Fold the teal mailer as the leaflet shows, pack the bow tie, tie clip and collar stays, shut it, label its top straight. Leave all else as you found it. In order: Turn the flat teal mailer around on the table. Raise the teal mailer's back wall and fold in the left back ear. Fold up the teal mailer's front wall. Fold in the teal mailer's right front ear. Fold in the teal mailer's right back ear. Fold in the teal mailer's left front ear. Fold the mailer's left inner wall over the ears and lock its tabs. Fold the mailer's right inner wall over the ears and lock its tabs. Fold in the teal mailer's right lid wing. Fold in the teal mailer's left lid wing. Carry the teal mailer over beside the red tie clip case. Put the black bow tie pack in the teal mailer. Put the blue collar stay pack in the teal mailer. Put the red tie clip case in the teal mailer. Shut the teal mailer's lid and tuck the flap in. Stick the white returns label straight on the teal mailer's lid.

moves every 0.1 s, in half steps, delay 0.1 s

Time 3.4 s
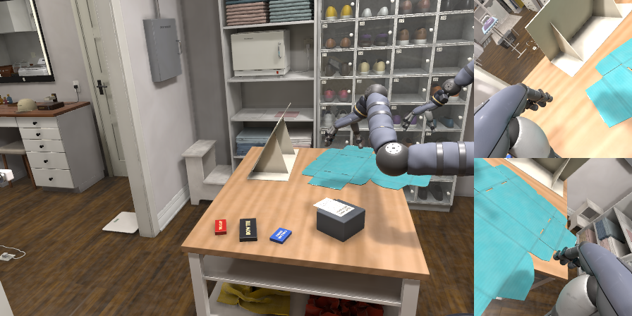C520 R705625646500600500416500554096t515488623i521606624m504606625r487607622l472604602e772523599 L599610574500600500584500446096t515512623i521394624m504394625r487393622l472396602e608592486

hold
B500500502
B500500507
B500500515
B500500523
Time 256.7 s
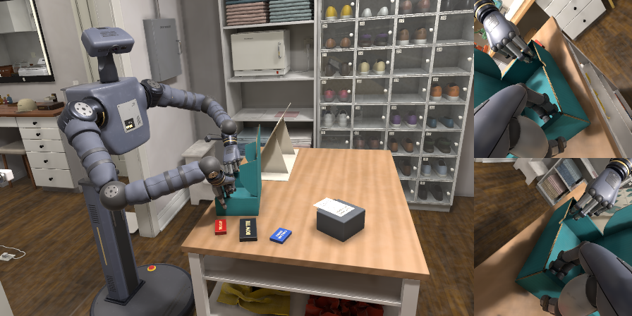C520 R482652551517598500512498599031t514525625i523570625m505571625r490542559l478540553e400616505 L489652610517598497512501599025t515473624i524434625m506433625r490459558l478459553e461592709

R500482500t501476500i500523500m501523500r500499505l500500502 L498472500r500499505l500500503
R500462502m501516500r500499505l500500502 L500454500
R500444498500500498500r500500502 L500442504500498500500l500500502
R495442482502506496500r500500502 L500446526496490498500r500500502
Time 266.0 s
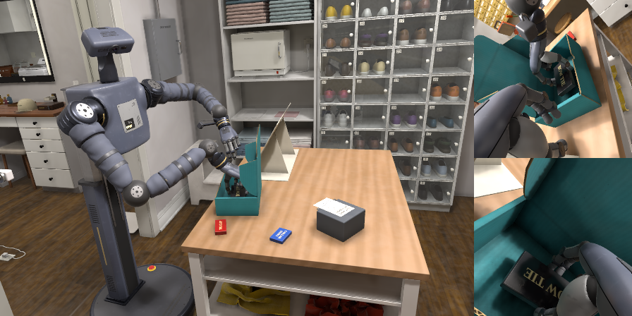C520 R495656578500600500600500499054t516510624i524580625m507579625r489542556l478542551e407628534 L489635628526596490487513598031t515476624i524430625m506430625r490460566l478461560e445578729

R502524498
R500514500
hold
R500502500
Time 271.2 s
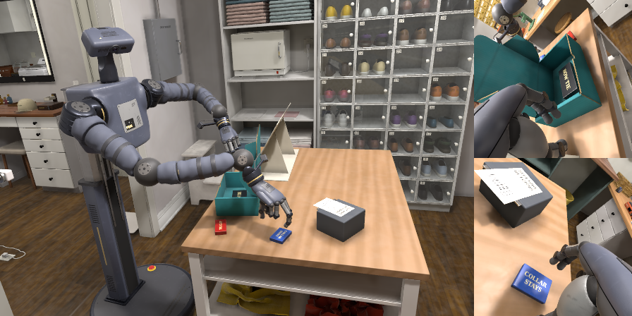C520 R527649510499600500581501441078t515500624i524594625m506593625r490540566l479539559e424604522 L490635628526596491487513598031t515476624i524430625m506430625r490460566l478461560e445578729

R516502499
hold
hold
hold
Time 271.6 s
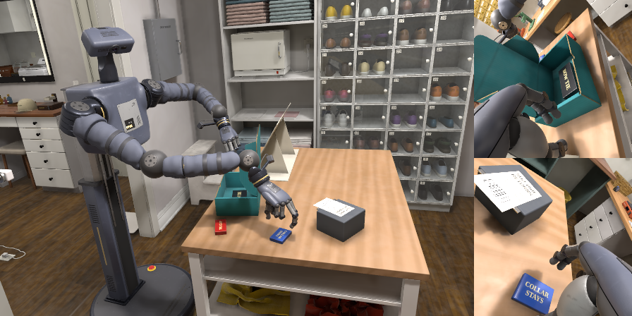C520 R530649510500600500580500440078t515500624i524594625m506593625r490540566l479539559e429599527 L489635628526596490487513598031t515476624i524430625m506430625r490460566l478461560e445578729

R500508500
R500518498500496500500
R500534498500492500500
R500542498502490500500
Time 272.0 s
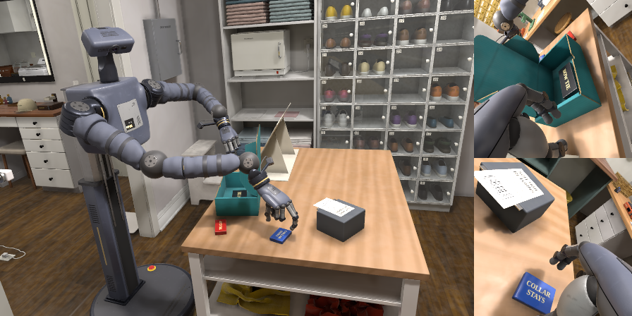C520 R530652509500600500581500441078t515500624i524594625m506593625r490540566l479539559e429600527 L489635628526596490487513598031t515476624i524430625m506430625r490460566l478461560e445578729

R500540498500492500500
R502532498
R500524500
R500514500
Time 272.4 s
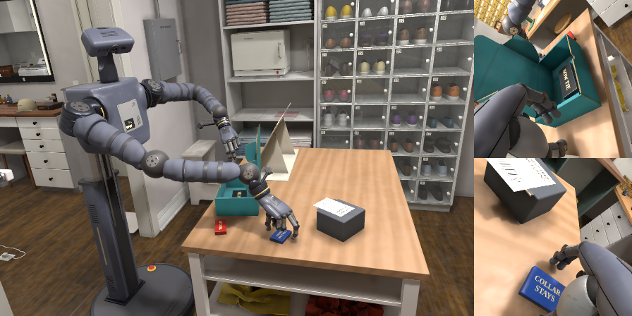C520 R530660509500600500583500445078t515500624i524594625m506593625r490540566l479539559e430600529 L489635628526596490487513598031t515476624i524430625m506430625r490460566l478461560e445578729

R500508500
hold
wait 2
Rt500505500i500495500m500495500
hold
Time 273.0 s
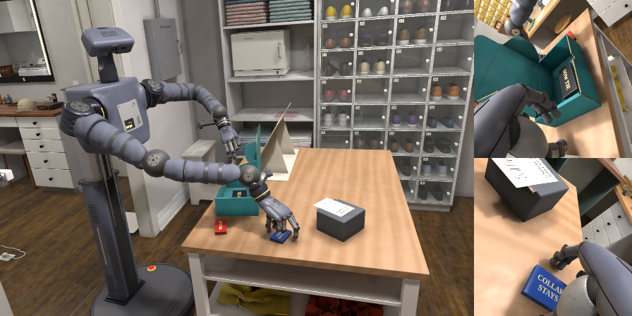C520 R530662509500600500583500445078t515500624i524594625m506593625r490540566l479539559e430600530 L489635628526596490487513598031t515476624i524430625m506430625r490460566l478461560e445578729

Rt500505500i500495500m500495500
Rt500505500i500495500m500495500
Rt500505500i500495500m500495500
Rt500505500i500495500m500495500
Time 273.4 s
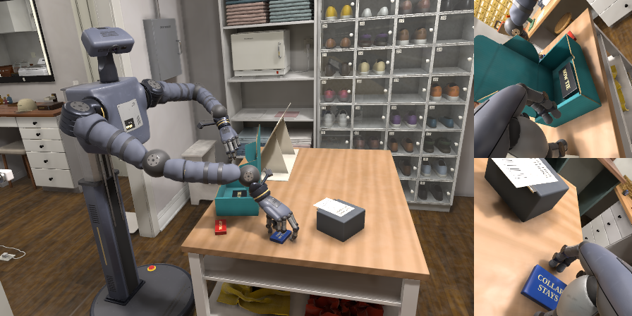C520 R530662509500600500583500445067t515506624i524588625m506588625r490540566l479539559e430600530 L489635628526596490487513598031t515476624i524430625m506430625r490460566l478461560e445578729

Rt500504500i500495500m500495500
Rt500504500i500495500m500495500
Rt500504500i500495500m500495500
Rt500504500i500495500m500495500
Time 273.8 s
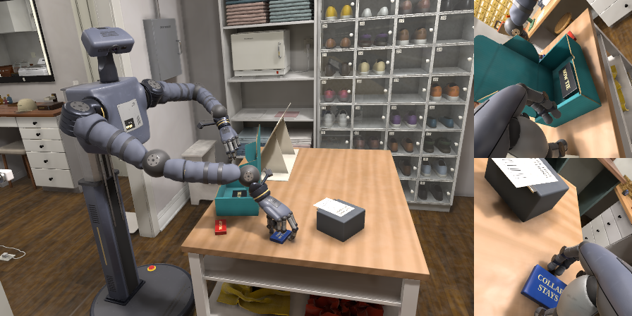C520 R530662509500600500583500445055t515511624i524581625m506581626r490540566l479539559e430600530 L489635628526596490487513598031t515476624i524430625m506430625r490460566l478461560e445578729

Rt500504500i500495500m500495500
Rt500504500i500495500m500495500
Rt500504500i500495500m500494500
Rt500501500i500499500m500499500
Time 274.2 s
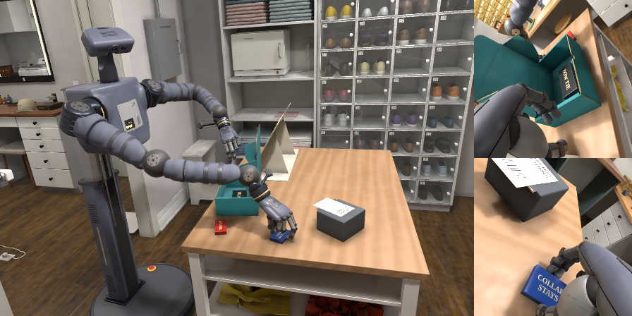C520 R530662509500600500583500445046t515515624i524576625m506576626r490540566l479539559e430600530 L489635628526596490487513598031t515476624i524430625m506430625r490460566l478461560e445578729

Rt500506500i499499500m500498499r500500499l500500499
Rt501511498i499497499m500497498r500500497l500500498
Rt501513498i499495499m500495498l501500497
Rt501511498r500500497
Rt500511499i500493499m500493499r500500497l501501497
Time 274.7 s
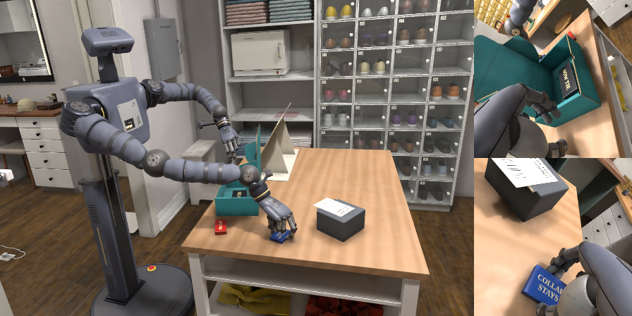C520 R530662509500600500583500445043t515517624i523575625m506575625r490540564l479539558e430600530 L489635628526596490487513598031t515476624i524430625m506430625r490460566l478461560e445578729

hold
Rr500500497l500500498
Rt501512498r500501497l500500498
hold
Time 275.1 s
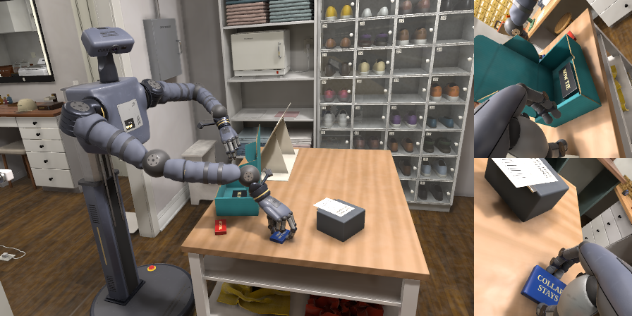C520 R530662509500600500583500445043t515516624i524574625m507574625r490540560l479539554e430600530 L489635628526596490487513598031t515476624i524430625m506430625r490460566l478461560e445578729

Rr500501497l500501498
hold
hold
R498490500r500501499l500501499
R498480500
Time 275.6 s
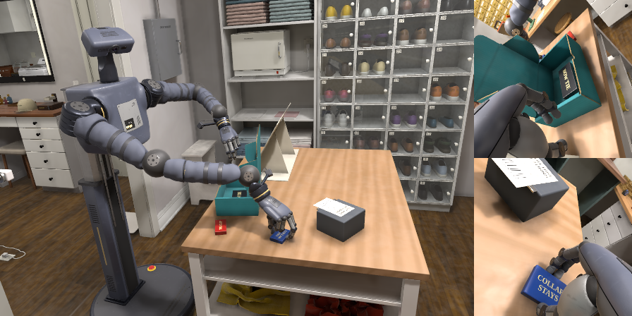C520 R530661509500600500583500445042t515517624i524574625m507574626r490541557l478540552e430600530 L489635628526596490487513598031t515476624i524430625m506430625r490460566l478461560e445578729

R500462498
R498444500502500500500r500501499l500501499
R490436503502498500500
R476440504500496500500
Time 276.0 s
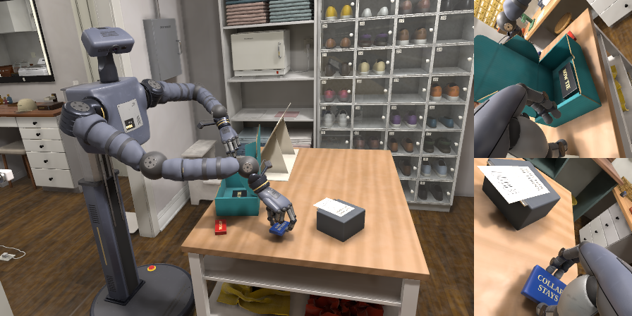C520 R530652509500600500583500445042t515517624i524574625m507574626r490542556l478542551e429601527 L489635628526596490487513598031t515476624i524430625m506430625r490460566l478461560e445578729

R447456508500490500500e450538448
R419472514500486500500e427552438
R400484516500484502500
R396486518502484502500
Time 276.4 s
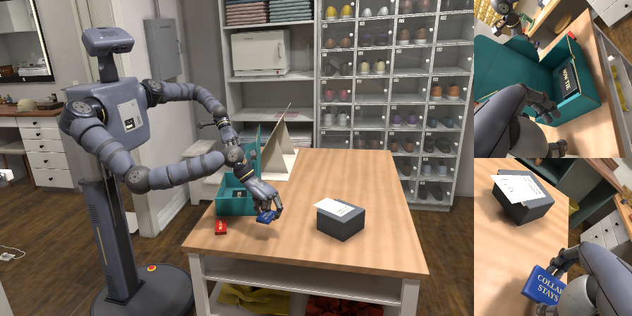C520 R517643512501600499587499451042t515517624i524574625m507574626r490542556l478542551e418608517 L489635628526596490487513598031t515476624i524430625m506430625r490460566l478461560e445578729

R398488518502482502500
R398486518502482502500
R400486520502482502500
R406488527500482502500
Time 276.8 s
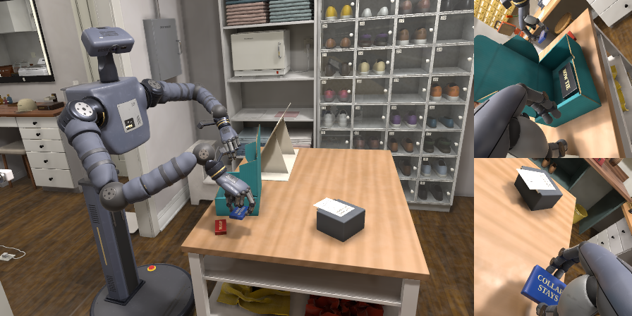C520 R494640516500600500593500463042t515517624i524574625m507574626r490542556l478542551e399617506 L489635628526596490487513598031t515476624i524430625m506430625r490460566l478461560e445578729

R417490540500480500500
R430490553502480500500e453506480
R446490570502478502500
R461492585502476502500
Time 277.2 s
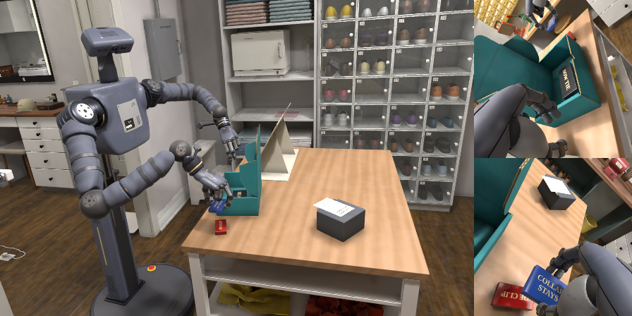C520 R477637525501600500597499477042t515517624i524574625m507574626r490542556l478542551e385620501 L489635628526596490487513598031t515476624i524430625m506430625r490460566l478461560e445578729

R477494593500476502500
R489496595500476502500
R507496593502480500500
R523498588502484500500
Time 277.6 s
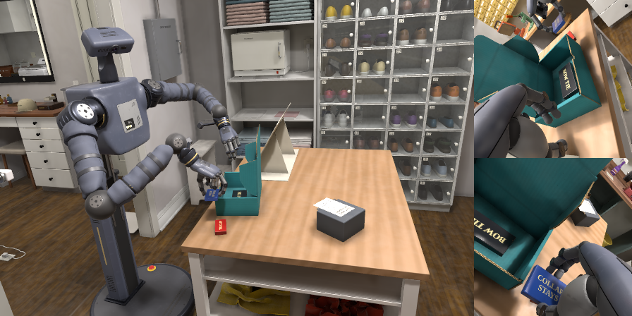C520 R473636545500600500600500495042t515517624i524574625m507574626r490542556l478542551e388622504 L489635628526596490487513598031t515476624i524430625m506430625r490460566l478461560e445578729

R538500585500486500500
R548502582500486500500
R552502580500486500500
R552502578500488500500
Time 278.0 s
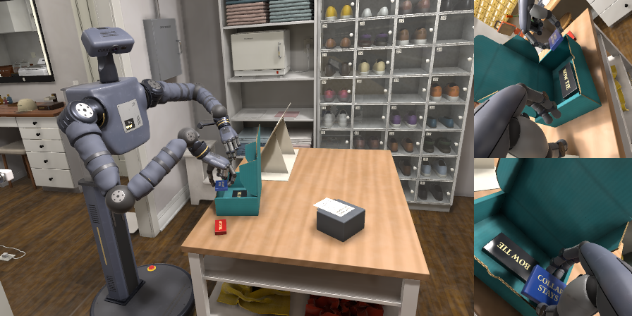C520 R482636564500600500600500506042t515517624i524574625m507574626r490542556l478542551e400624515 L489635628526596491487513598031t515476624i524430625m506430625r490460566l478461560e445578729

R549506570500492500500
R544516559
R531536536502504498500
R521554512502512498500
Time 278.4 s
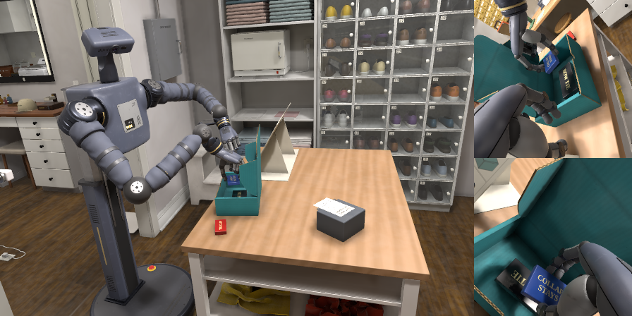C520 R492639578499600500599501510042t515517624i524574625m507574626r490542556l478542551e411622526 L489635628526596490487513598031t515476624i524430625m506430625r490460566l478461560e445578729

R514562499500516498500
R512558497500516498500e489514511
R508548499500512500500
R504536498500506500500
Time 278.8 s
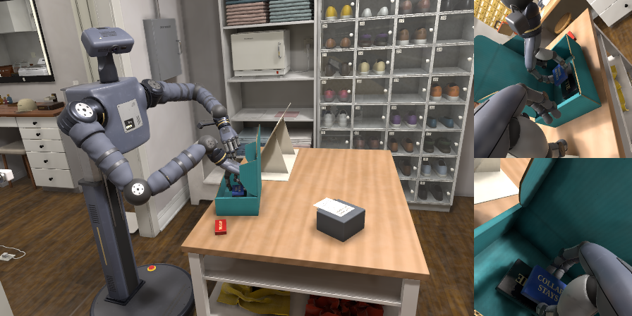C520 R495652578500600500600500499042t515517624i524574625m507574626r490542556l478542551e409625530 L489635628526596490487513598031t515476624i524430625m506430625r490460566l478461560e445578729

R500524500
R500514500
hold
R500502500
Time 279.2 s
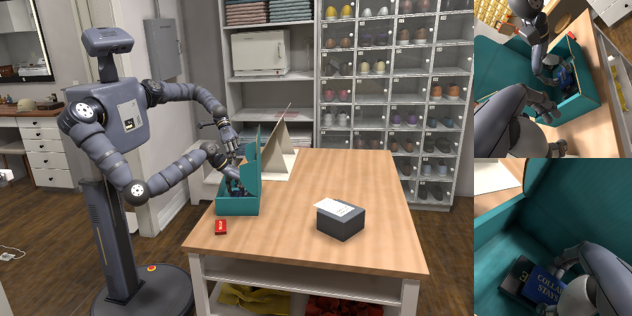C520 R496657578500600500600500498042t515517624i524574625m507574626r490542556l478542551e408627531 L489635628526596490487513598031t515476624i524430625m506430625r490460566l478461560e445578729

hold
hold
Rt502509499i499496500m499495499
Rt501503500i500499500m500498500
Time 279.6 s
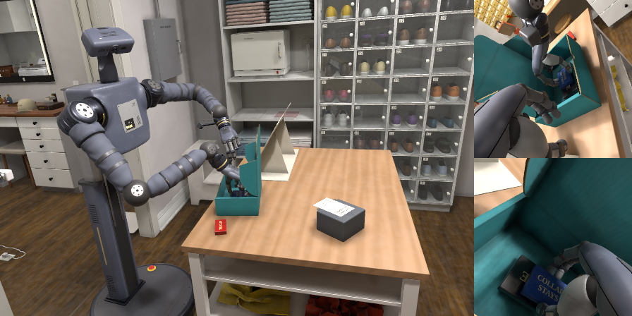C520 R496657578500600500600500498042t515517624i524574625m507574625r490542556l478542551e408627531 L489635628526596490487513598031t515476624i524430625m506430625r490460566l478461560e445578729

Rt500499500i500501500m500501500
Rt499498500i500502500m500502500
Rt499497500i500503500m500504500
Rt500496500i500504500m500504500
Rt500496500i500505500m500506500r500500503l501498503
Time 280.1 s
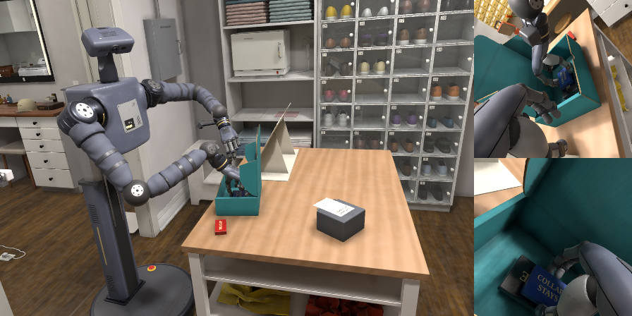C520 R496657578500600500600500498047t515514624i524576626m506576626r490542556l478542551e408627531 L489635628526596490487513598031t515476624i524430625m506430625r490460566l478461560e445578729

Rt500499500i500504500r500499503l500499503
Rr500498507l501498506
Rr500499504l500499503
Rl501498504
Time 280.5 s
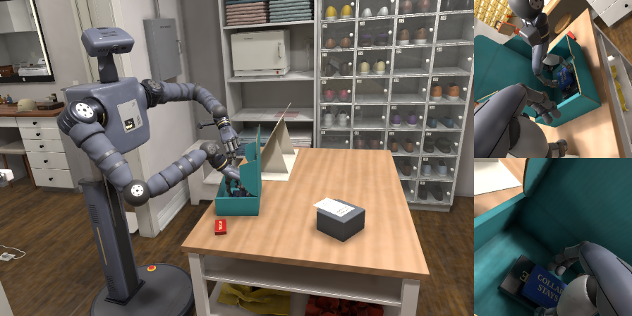C520 R496657578500600500600500498055t515511624i524581625m506582626r490541559l478540554e408627531 L489635628526596490487513598031t515476624i524430625m506430625r490460566l478461560e445578729

Rr500500502l501499503
hold
Rr500500502
Rr500500502l500500501
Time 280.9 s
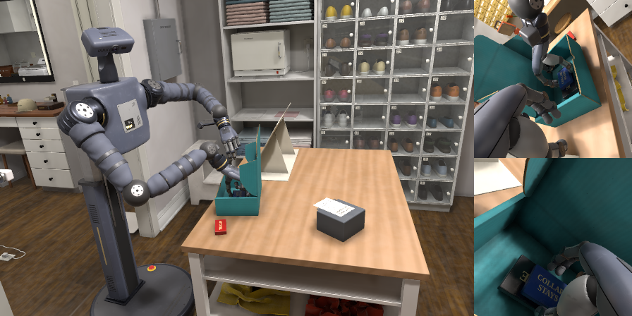C520 R496657578500600500600500498055t515512624i524581625m506582626r490541564l479539559e408627531 L489635628526596490487513598031t515476624i524430625m506430625r490460566l478461560e445578729

R498498500t500496500i500504500m500504500
R498492500i500505500
R498480500t500496500r500499501
R496460500500494500500
R490442501500488500500
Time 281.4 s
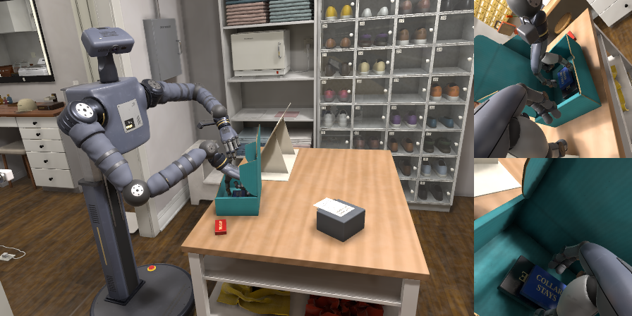C520 R495655578500600500600500498062t515508624i524586626m507586626r490541565l479539559e408627531 L489635628526596490487513598031t515476624i524430625m506430625r490460566l478461560e445578729

R486430499500484500500
R480428494500482500500
R468444471500484500500
R456468446500490500500
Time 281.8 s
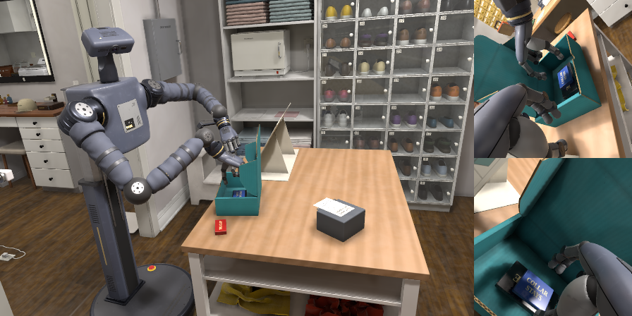C520 R492641578500600500600500509063t515508624i524586625m507586626r490540566l479539559e411623527 L489635628526596490487513598031t515476624i524430625m506430625r490460566l478461560e445578729

R448488426
R444496417
R444498414e435494431
R448502416
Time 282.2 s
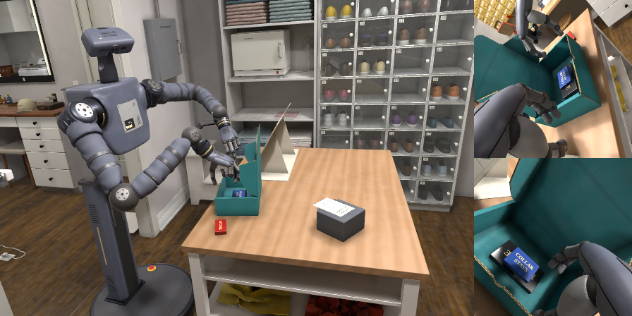C520 R482636564501600500599499513064t515508624i524586625m507586626r490540566l479539559e401623515 L489635628526596490487513598031t515476624i524430625m506430625r490460566l478461560e445578729

R462510419500504502500
R478520420500508502500
R498530422500510500500
R512540425500514500500
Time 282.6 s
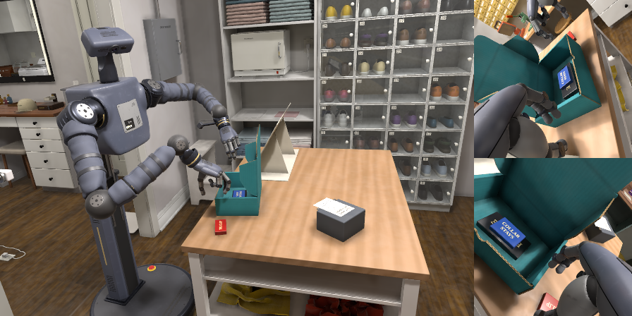C520 R473638546500600500599500510064t515508624i524586625m507586626r490540566l479539559e387621503 L489635628526596490487513598031t515476624i524430625m506430625r490460566l478461560e445578729

R519542433500516500500
R522538444500514500500
R517528459500510500500
R510518475
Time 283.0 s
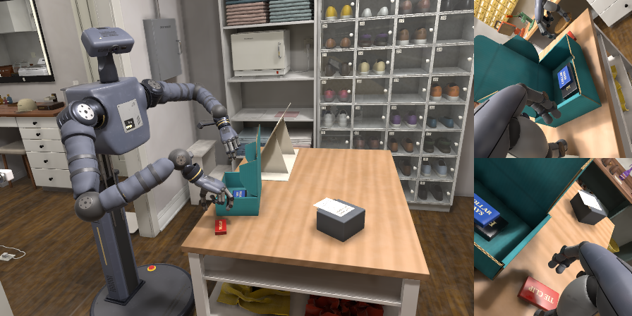C520 R477647531500600501600500500064t515508624i524586625m507586626r490540566l479539559e381621500 L489635628526596490487513598031t515476624i524430625m506430625r490460566l478461560e445578729

R503508488498502500500
hold
hold
hold
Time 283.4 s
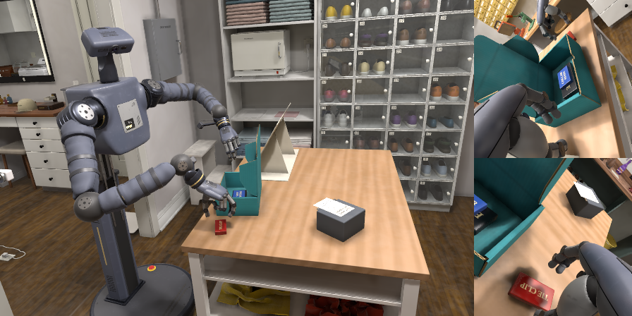C520 R478649527500600500600500498064t515508624i524586625m507586626r490540566l479539559e381621500 L489635628526596490487513598031t515476624i524430625m506430625r490460566l478461560e445578729

hold
hold
R500508500500498500500
R502518500500494500500
R504532500500490500500
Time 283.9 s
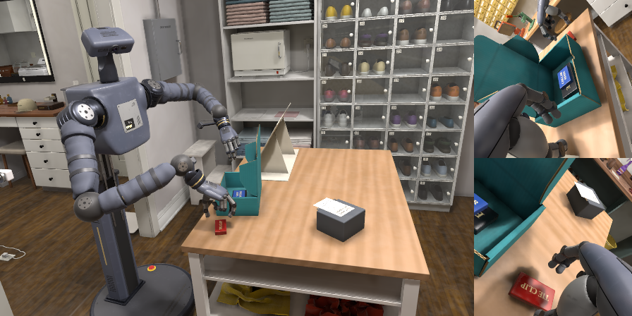C520 R478650528500600500600500499064t515508624i524586625m507586626r490540566l479539559e381621500 L489635628526596490487513598031t515476624i524430625m506430625r490460566l478461560e445578729

R504542500500488500500
R502542500500490500500
R502534500
R500524500
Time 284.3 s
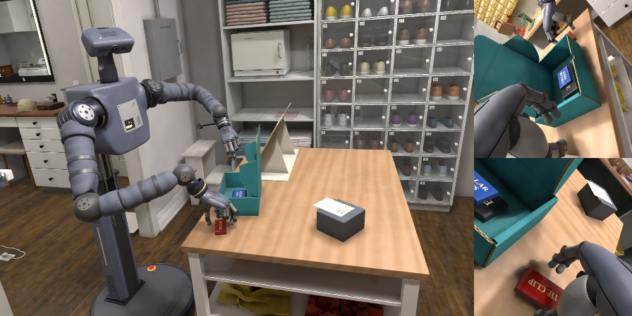C520 R479659527500600500600500506064t515508624i524586625m507586626r490540566l479539559e379622501 L489635628526596490487513598031t515476624i524430625m506430625r490460566l478461560e445578729

R500516500
hold
R500502500
hold
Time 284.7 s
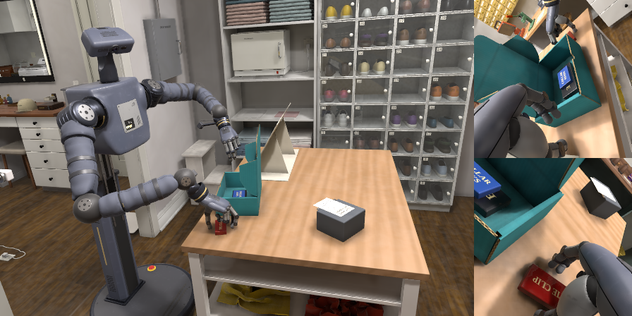C520 R479662528500600500600500506064t515508624i524586625m507586626r490540566l479539559e379623502 L489635628526596490487513598031t515476624i524430625m506430625r490460566l478461560e445578729

hold
Rt500505500i500496500m500496500
Ri500495500m500495500
Rt500505500m500495500
Rt500504500i500495500m500495500
Rt500504500i500495500m500494500
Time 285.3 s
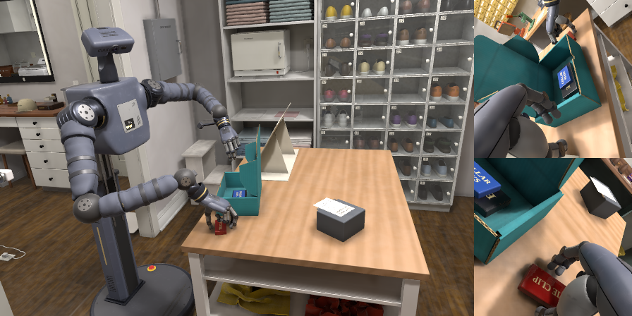C520 R479662528500600500600500506055t515512624i524582625m506581626r490540566l479539559e379623502 L489635628526596490487513598031t515476624i524430625m506430625r490460566l478461560e445578729

Rt500504500i500495500m500494500
Rt500504500i500495500m500494500
Rt500504500i500495500m500494500
Rt500504500i500494500m500494500
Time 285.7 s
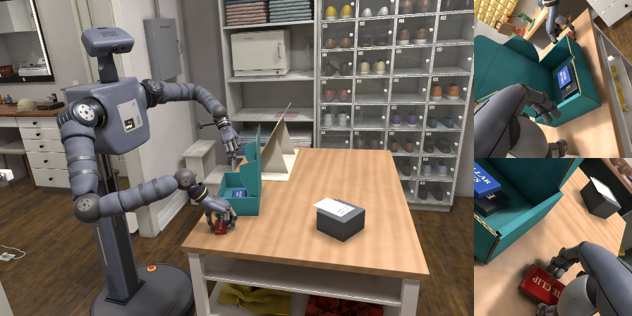C520 R479662527500600500600500506044t515516624i524576626m506575626r490540566l479539559e379623502 L489635628526596490487513598031t515476624i524430625m506430625r490460566l478461560e445578729

Rt500504500i500494500m500494500
Rt500499500i500494500m500499499
Rt500502500i500499500m500498499
Rt500507499i499498499m500497498r500501499
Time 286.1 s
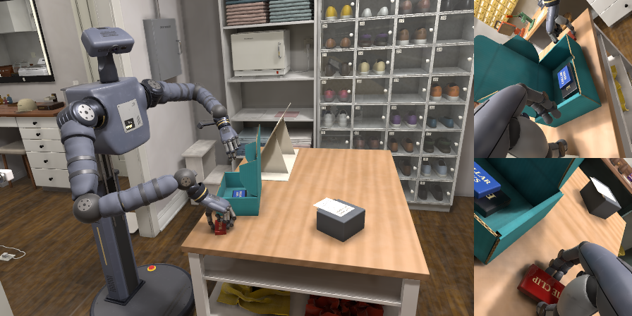C520 R479662527500600500600500506038t515517625i524570626m506570626r490540566l479539559e379623502 L489635628526596490487513598031t515476624i524430625m506430625r490460566l478461560e445578729

Rt501513498i499497499m500494499r500500497l500501498
Rt501514497i499495498m500494498l501500497
Ri500495499r500500497l501501497
Ri500494499m499492498r500500497l501501497
